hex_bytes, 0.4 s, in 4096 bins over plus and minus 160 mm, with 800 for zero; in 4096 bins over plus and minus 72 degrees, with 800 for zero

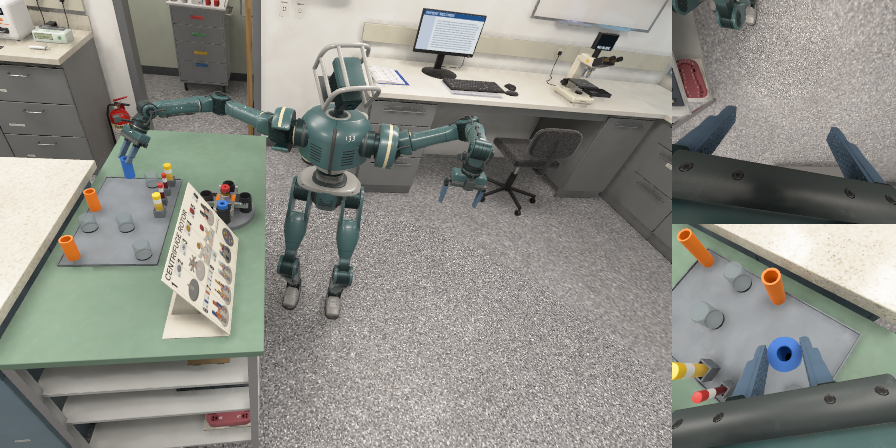R -717 867 1267, -37 79 -49, -80 -1 60, 38. L 536 749 1051, 0 100 0, 100 0 -9, 110. Base. Camera 1034, 9 65 75, 99 -13 0

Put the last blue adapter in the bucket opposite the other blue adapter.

75A5675F290B7F869CBD4800800800800800800000800800800
